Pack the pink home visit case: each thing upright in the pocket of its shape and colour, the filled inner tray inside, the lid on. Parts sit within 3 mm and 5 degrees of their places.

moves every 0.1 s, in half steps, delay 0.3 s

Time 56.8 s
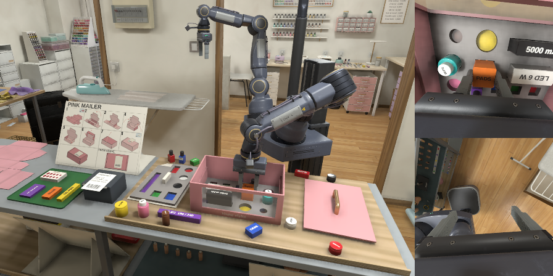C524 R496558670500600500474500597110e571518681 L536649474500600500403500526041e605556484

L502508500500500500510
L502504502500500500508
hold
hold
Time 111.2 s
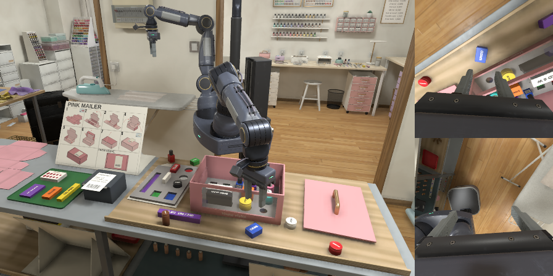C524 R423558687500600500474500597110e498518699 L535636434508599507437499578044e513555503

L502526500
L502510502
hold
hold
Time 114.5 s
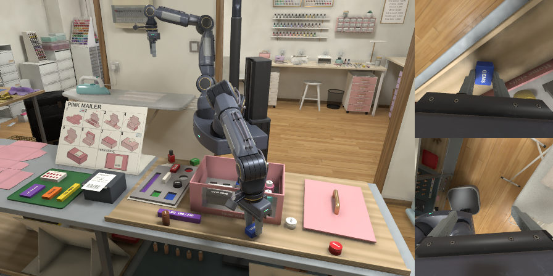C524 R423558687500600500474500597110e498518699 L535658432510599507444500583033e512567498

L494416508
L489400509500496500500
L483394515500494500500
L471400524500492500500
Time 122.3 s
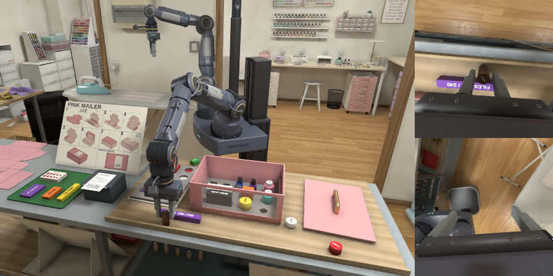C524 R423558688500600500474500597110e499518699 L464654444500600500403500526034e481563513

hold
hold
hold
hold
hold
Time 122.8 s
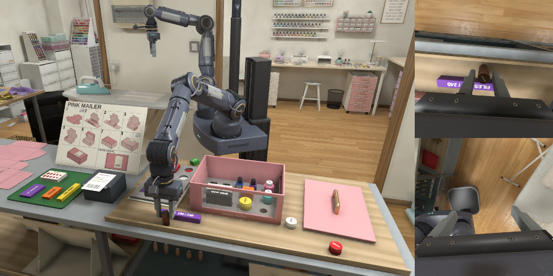C524 R423558688500600500474500597110e499518699 L464653444500600500403500526034e481563513

hold
L504478502
L510458503
L528440506500496502500
L548434509500490500500
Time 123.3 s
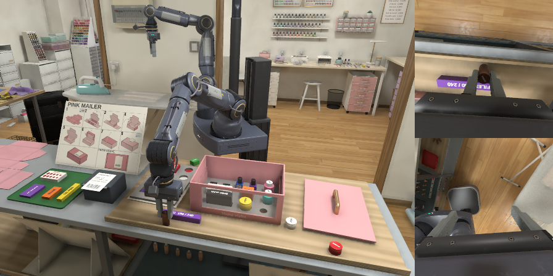C524 R423558688500600500474500597110e499518699 L464653444501600500403500526023e481562514

L570428510500486500500
L581430511500486500500e533446520
L587428511500486500500
L589428511500484500500
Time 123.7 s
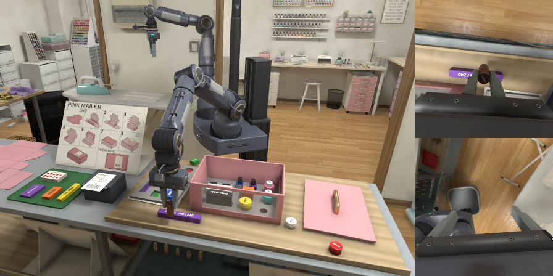C524 R423558688500600500474500597110e499518699 L471640445500600500402500521023e486551517

L589432511502484500500
L593438512502484498500
L599460512500482498500
L609480513500480500500
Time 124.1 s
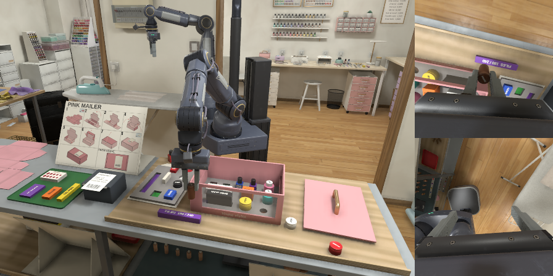C524 R423558688500600500474500597110e498518699 L488627447499600499401500511023e493543521

L613492515500480500500
L613496515500480500500e530490498
L611498515500480500500
L607504512500480500500
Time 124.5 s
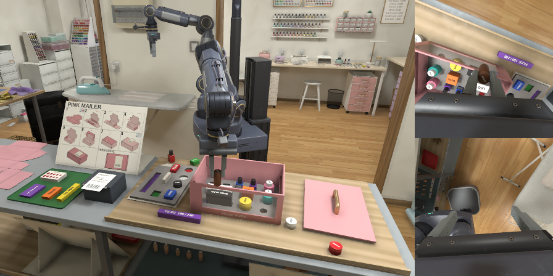C524 R423558688500600500474500597110e498518699 L512618449500600500400500496023e505534523

L595528512500482500500
L580556509500486498500
L550580507500492498500
L530592504498494500500
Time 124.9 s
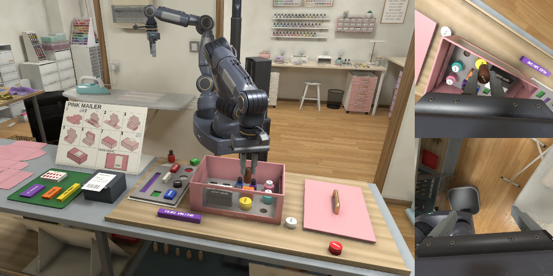C524 R423558688500600500474500597110e498518699 L536619452499600500402499481023e511535521

L514582503
L508566502
L504542502
L502524502
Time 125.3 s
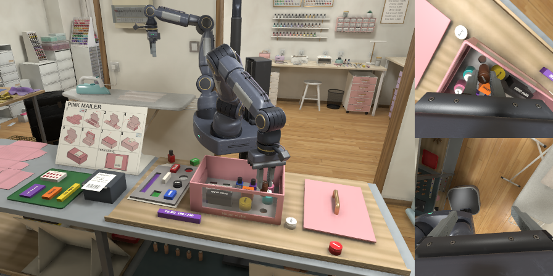C524 R423558688500600500474500597110e498518699 L545634453500600500403500475023e512540515

L502510502
hold
hold
hold
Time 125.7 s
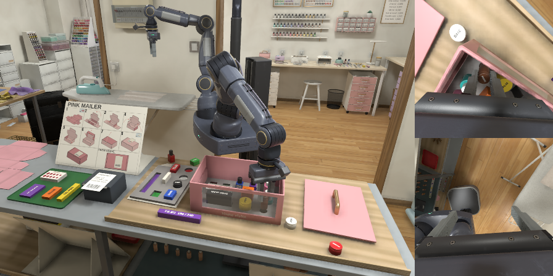C524 R423558688500600500474500597110e498518699 L546645453500600500403500474023e512545510

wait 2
L500502502
L500506502
L500510502
L500510502
L502510502
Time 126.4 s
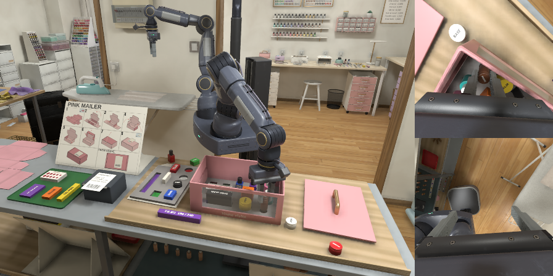C524 R423558688500600500474500597110e498518699 L546646453500600500403500475023e512545510

L502510502
L502508502
L502508502
L500506502
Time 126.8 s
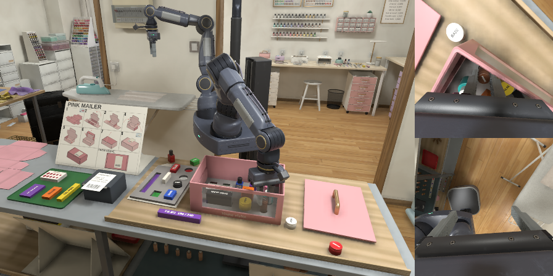C524 R423558688500600500474500597110e498518699 L546649453500600500403500474023e512547509

L500504502500500500510
L500502500500500500509
hold
hold
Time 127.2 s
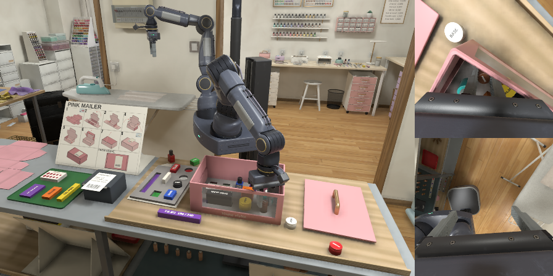C524 R423558688500600500474500597110e498518699 L546651454500600500403500474023e512548508

hold
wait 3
L502480502
L502458502e495482514
L502438502
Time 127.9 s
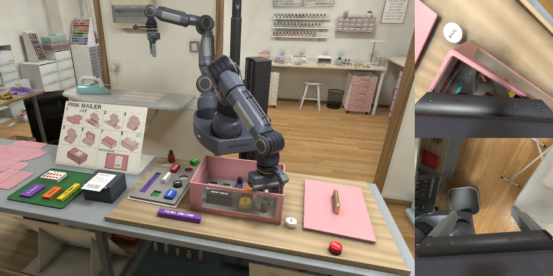C524 R423558688500600500474500597110e498518699 L546651453500600500403500474032e512548508

L502424502500498500500
L510412497504492500500
L523412489508486502513
L535434482512480505500
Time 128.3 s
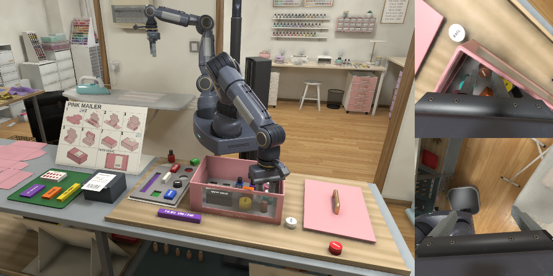C524 R423558688500600500474500597110e498518699 L546644453500600500403500475032e511545511

L544458475514472505500
L546478471516468507500
L546492471515468509500
L548500471515468509500
